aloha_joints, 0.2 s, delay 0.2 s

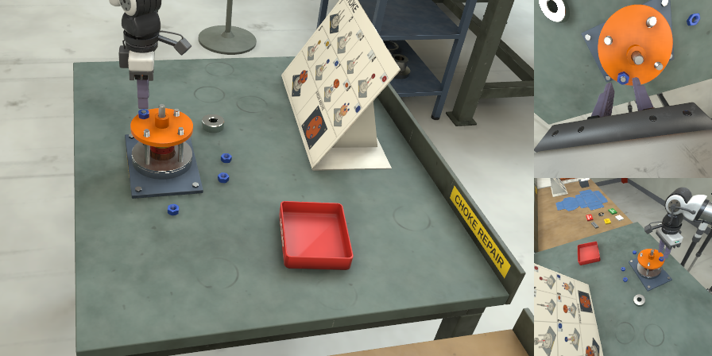R joints -49 96 80 120 80 95 127, 646 -81 155, 0 0 -100, -32 -95 0, 33. Torso joints 662. Base. Camera 327 -1217 896, 38 68 -62, 90 -42 10
[-0.859, 1.676, 1.395, 2.090, 1.395, 1.666, 2.220, 0.30, 0.662, 0.000, 0.000, 0.000]

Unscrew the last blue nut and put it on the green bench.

[-0.862, 1.646, 1.463, 2.106, 1.448, 1.622, 2.099, 0.30, 0.662, 0.000, 0.000, 0.000]
